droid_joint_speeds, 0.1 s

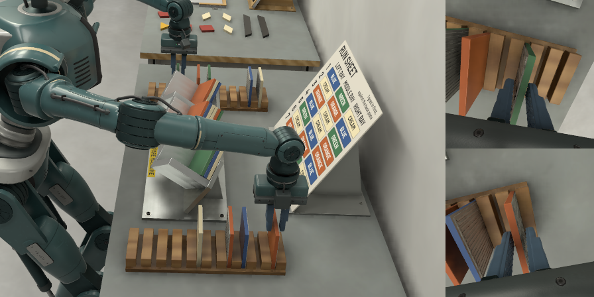R joints 101 40 -119 57 -71 76 -78, 590 -367 100, 1 0 -100, 100 1 1, 18. L joints 101 84 -107 120 88 -84 127, 355 376 100, 0 0 -100, -100 -1 0, 18. Torso joints 379. Base. Camera 376 -1442 982, 6 84 -54, 100 -3 7

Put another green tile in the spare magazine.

[-0.02, 0.00, 0.00, -0.01, 0.00, -0.01, -0.01, 0.83, -0.01, -0.01, -0.01, -0.01, -0.01, 0.02, 0.00, 0.83, 0.000, 0.000, 0.000, 0.00]
